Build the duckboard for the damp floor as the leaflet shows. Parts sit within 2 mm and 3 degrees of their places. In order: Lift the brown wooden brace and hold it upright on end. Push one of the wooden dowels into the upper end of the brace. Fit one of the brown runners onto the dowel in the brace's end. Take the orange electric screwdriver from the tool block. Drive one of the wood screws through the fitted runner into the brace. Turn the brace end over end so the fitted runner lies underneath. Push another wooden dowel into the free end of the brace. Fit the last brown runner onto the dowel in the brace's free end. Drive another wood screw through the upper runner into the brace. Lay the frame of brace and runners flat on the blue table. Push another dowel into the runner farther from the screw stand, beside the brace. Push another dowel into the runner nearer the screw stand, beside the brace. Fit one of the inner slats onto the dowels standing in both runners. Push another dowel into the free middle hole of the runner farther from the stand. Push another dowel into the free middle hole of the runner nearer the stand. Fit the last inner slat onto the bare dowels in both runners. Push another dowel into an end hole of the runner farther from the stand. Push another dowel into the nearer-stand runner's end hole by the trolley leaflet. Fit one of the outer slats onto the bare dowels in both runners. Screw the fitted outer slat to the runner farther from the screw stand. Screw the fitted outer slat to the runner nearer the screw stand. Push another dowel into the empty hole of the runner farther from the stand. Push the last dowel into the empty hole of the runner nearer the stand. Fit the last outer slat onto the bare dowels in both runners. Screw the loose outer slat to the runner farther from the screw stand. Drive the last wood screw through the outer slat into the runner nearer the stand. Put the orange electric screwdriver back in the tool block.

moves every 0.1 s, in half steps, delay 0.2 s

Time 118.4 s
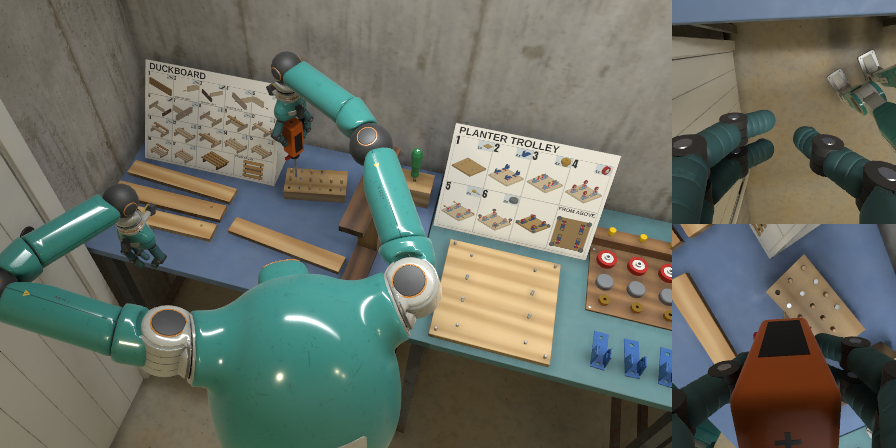C555 R472808535499600502570499571035t500475644i512527646m488527646e520753477 L390821446500600500593500463012t500515645i512486647m488486647e347753386

hold
R500498500
hold
L500496500
L500488498502500500500
L500482498
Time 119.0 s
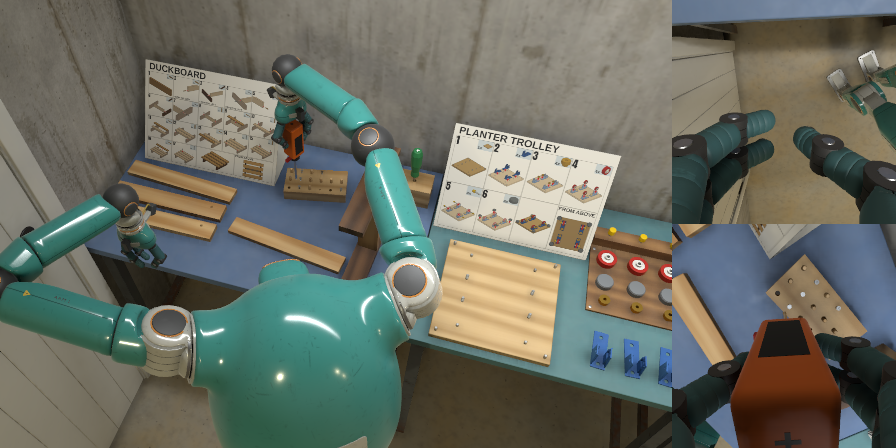C555 R472808535499600502570500571035t500475644i512527646m488527646e521753477 L390821446500600500593500464012t500515645i512486647m488486647e347752386

L500488498
hold
hold
R504514509498500500500
R508530516
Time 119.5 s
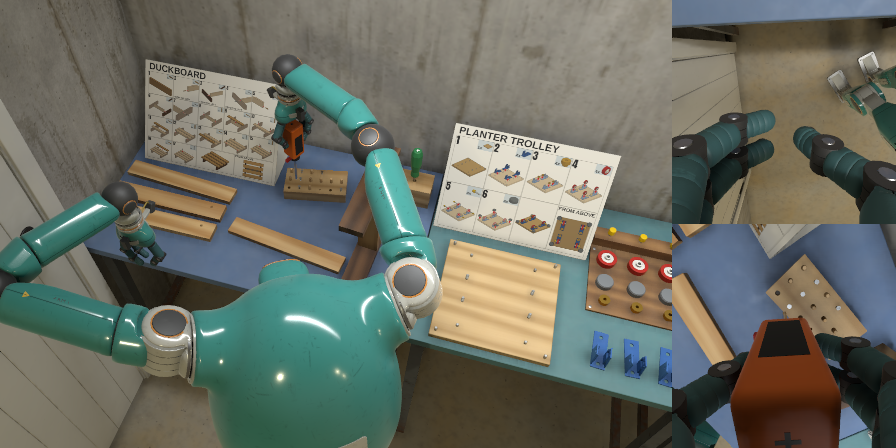C555 R472808535499600502570500571035t500475644i512527646m488527646e521753477 L390818446500600501593501463012t500515645i512486647m488486647e347752385

R507532512
R503520505
R500514500
R498514500
R498512500
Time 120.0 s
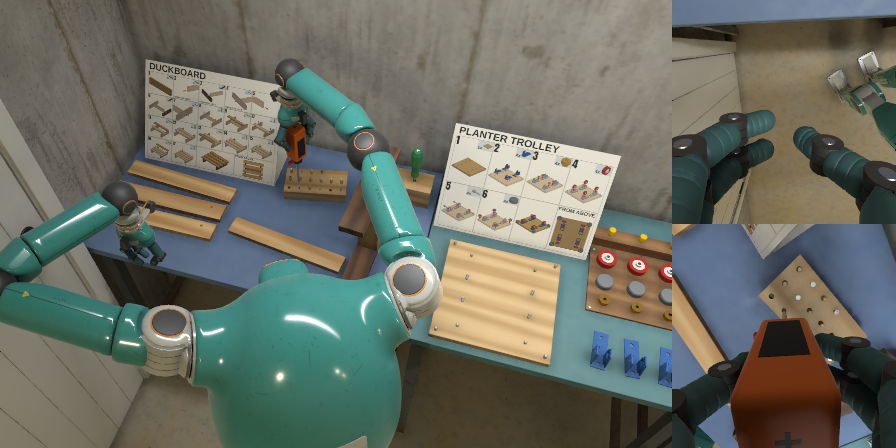C555 R473815538499600501570500571035t500475644i512527646m488527646e519758477 L390818446500600501593501464012t500515645i512486647m488486647e347752385

R500508500
R500508500
R500508498
R500508498
R500512500
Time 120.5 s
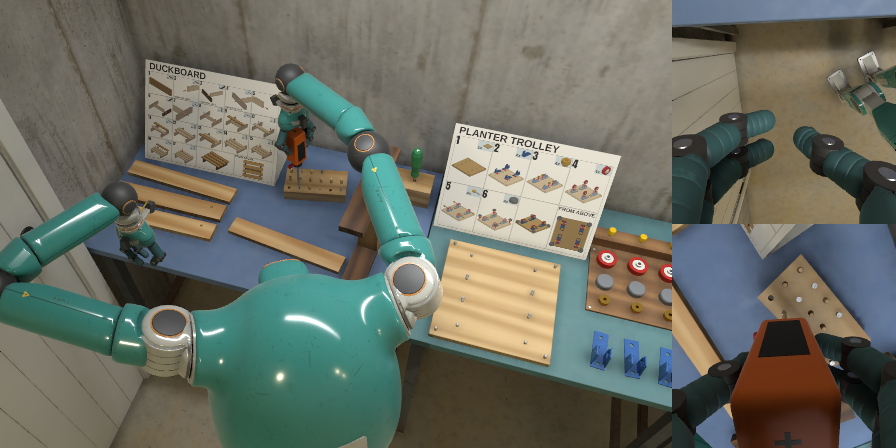C555 R473818538499600501570500571035t500475644i512527646m488527646e519759478 L390818446500600501593501464012t500515645i512486647m488486647e347752385

R500512500498500500500
hold
hold
R500510500
R500498500
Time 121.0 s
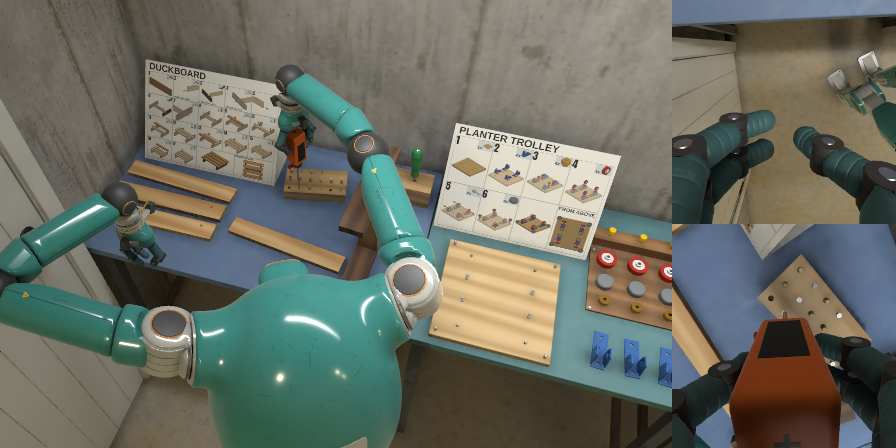C555 R473818538499600501570500571035t500475644i512527646m488527646e518760478 L390818446500600501593500464012t500515645i512486647m488486647e347752385

R500484498
R500464498
R500444500
R499440498
R501446496
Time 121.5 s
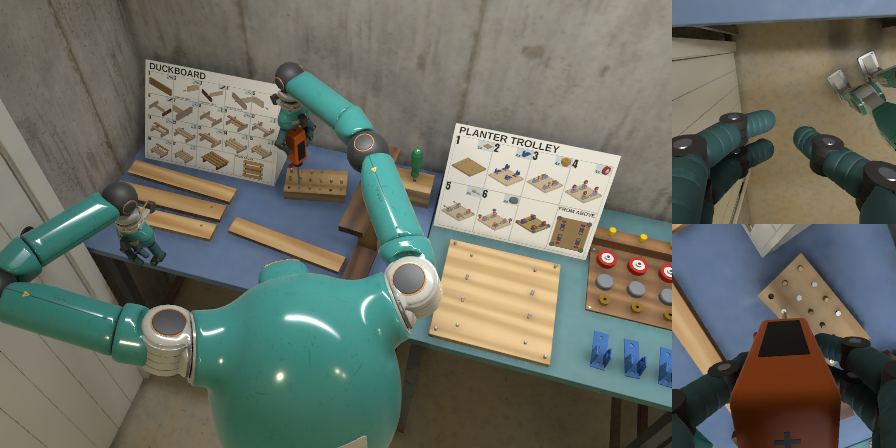C555 R473813538499600501570500571035t500475644i512527646m488527646e518757477 L390818446500600501593501464012t500515645i512486647m488486647e347752385

R507442487500498500500e514460495
R516436475500496500500e544448498
R524418463500496500500e561438496
R528408453500494500500e560438492
R528398451500494500500e555436485
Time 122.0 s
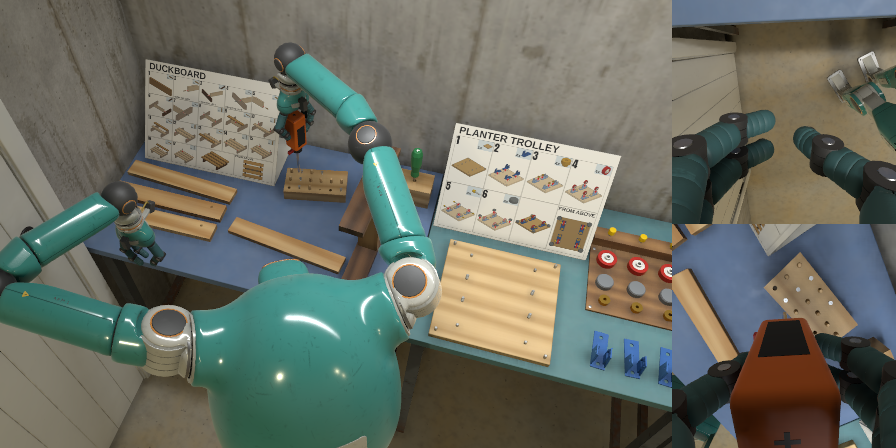C555 R475797534499600501569500573035t500475644i512527646m488527646e524745476 L390818446500600501593501464012t500515645i512486647m488486647e347752385

R528398451498494500500e544442480
R529398449498494500500e538446479
R530398452498492500500e533448475
R530396452500492500500e528448472
R528400451500494500500e521452472
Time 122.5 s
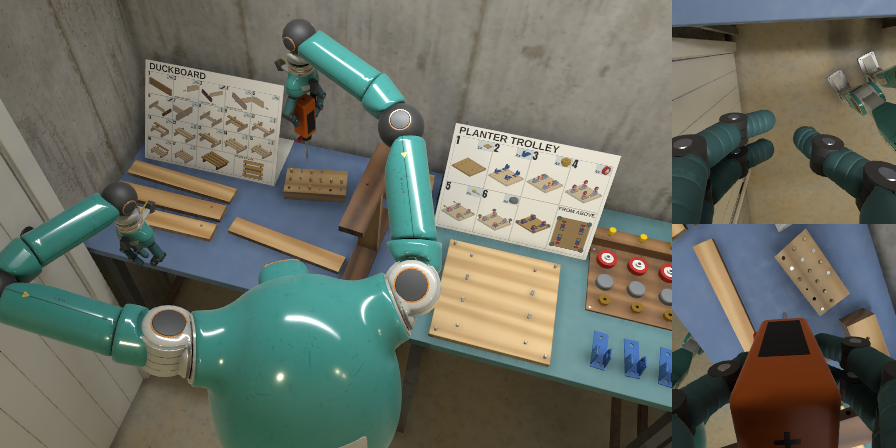C555 R484767520499600501564500577035t500475644i512527646m488527646e537729471 L390818446500600501593501464012t500515645i512486647m488486647e347752385

R531398448500494500500e522452468
R536406445499494498500e524448461
R551428436498494500500e553444451
R568454426500494500500e586456451
R581478421500494500500e606480456
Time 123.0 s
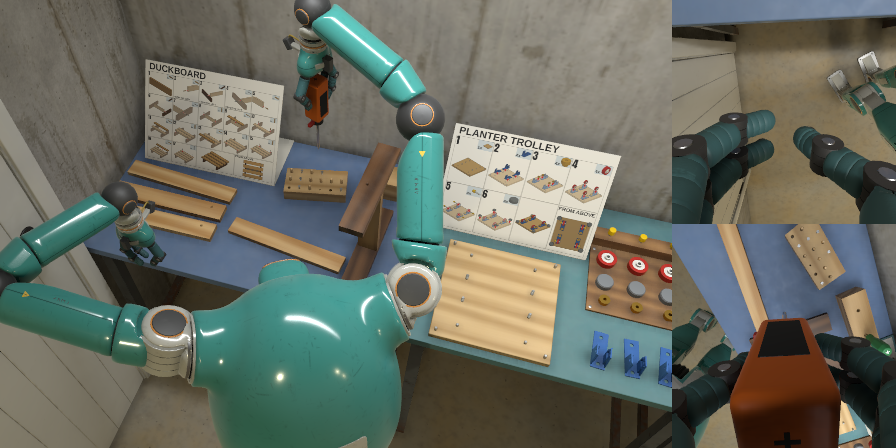C555 R492745507499600501560500580035t500475644i512527646m488527646e546716461 L390818446500600501593500464012t500515645i512486647m488486647e347752385

R584492426498492500500e602496461
R588498454498494500500
R586504486498496500500
R562510501500496500500
R533520506
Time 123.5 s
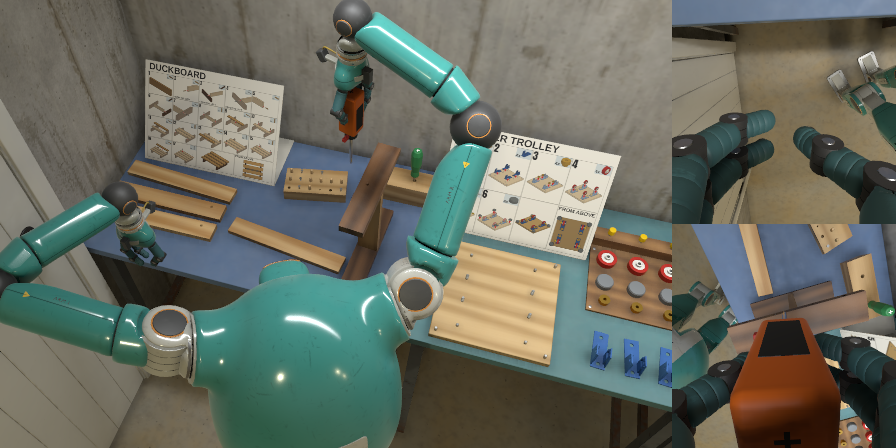C555 R516741490499600501554500584035t500475644i512527646m488527646e571715451 L390818446500600501593501464012t500515645i512486647m488486647e347752385

R511514505
hold
hold
hold
hold
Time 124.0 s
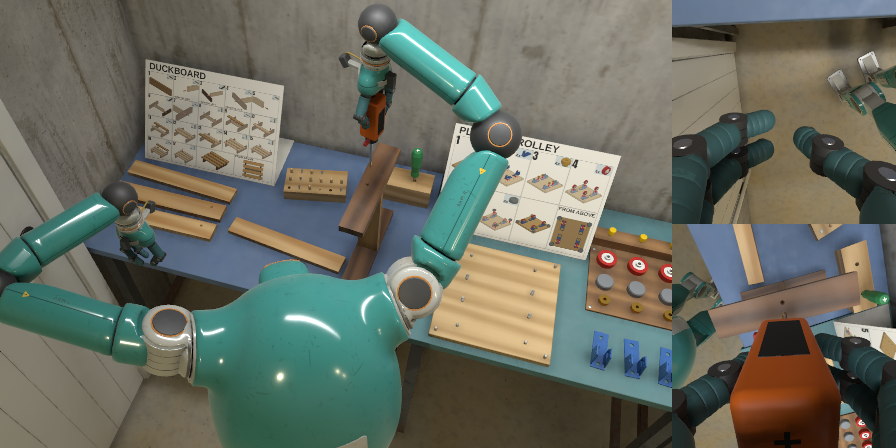C555 R520744491499600501554500584035t500475644i512527646m488527646e575717451 L390818446500600501593501464012t500515645i512486647m488486647e347752385

hold
hold
R499502504
hold
hold
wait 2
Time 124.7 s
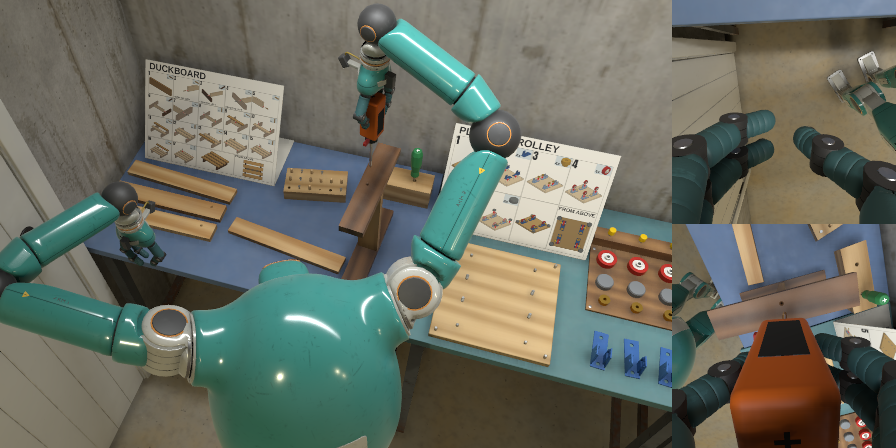C555 R520744491499600501554500584035t500475644i512527646m488527646e575717451 L390818446500600501593501464012t500515645i512486647m488486647e347752385

R492480506
R482470516500502500500e463476499
R461508534500504500500e457482508
R444560550500506500500e456502526
R438592561498508500500e456524543
R437590563500508500500e455528542
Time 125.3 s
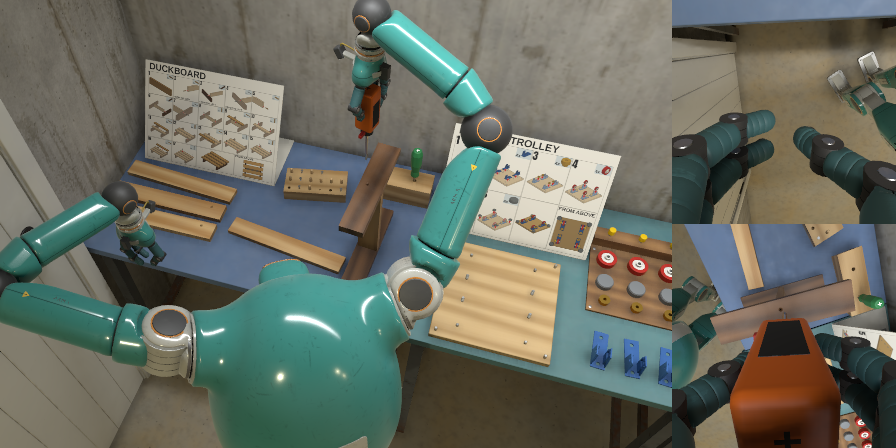C555 R513747498499600500556500583035t500475644i512527646m488527646e567715454 L390818446500600501593501464012t500515645i512486647m488486647e347752385

R438586559502508500500e449528541
R439590557502508500500e444534544
R436588558501508502500e438538542
R436590560502508500500e434550543
R438588561502508500500e430556542
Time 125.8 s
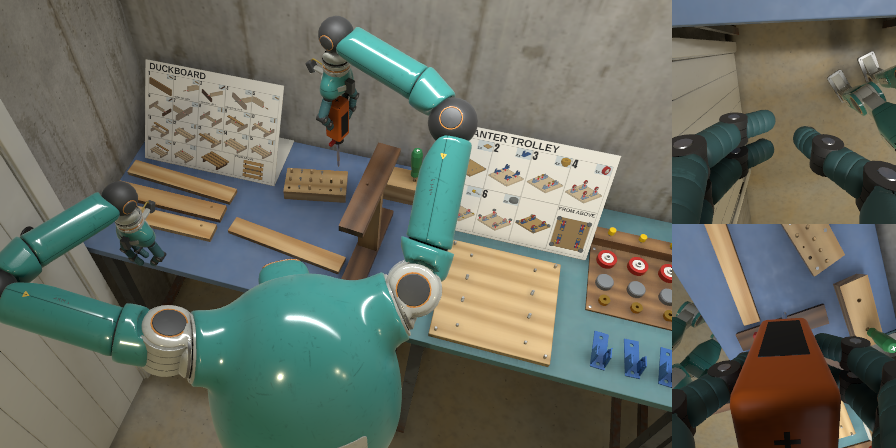C555 R498769513500600500561500579035t500475644i512527646m488527646e552724466 L390818446500600501593501464012t500515645i512486647m488486647e347752385

R438590561500508502500e423560537
R436588558500508502500
R439584557502508500500
R444580552502508500500
R452572546502506500500
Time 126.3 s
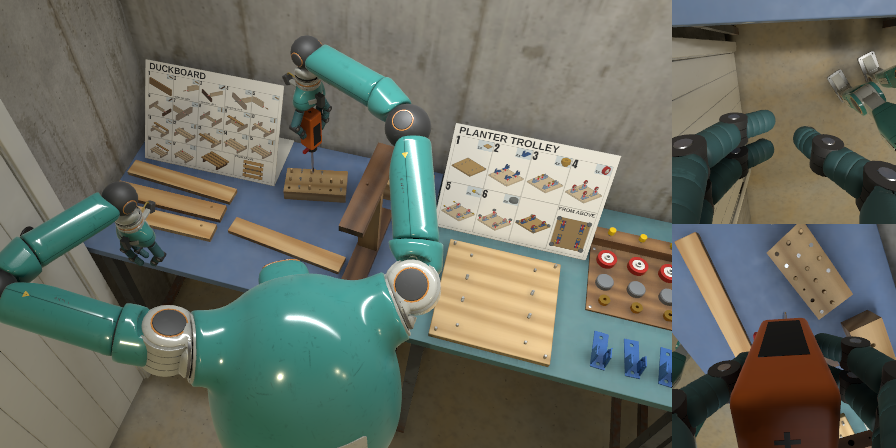C555 R480796531499600500568501574035t500475644i512527646m488527646e530741475 L390818446500600501593501464012t500515645i512486647m488486647e347752385

R470558530502504500500
R487544511
R500524502
hold
hold
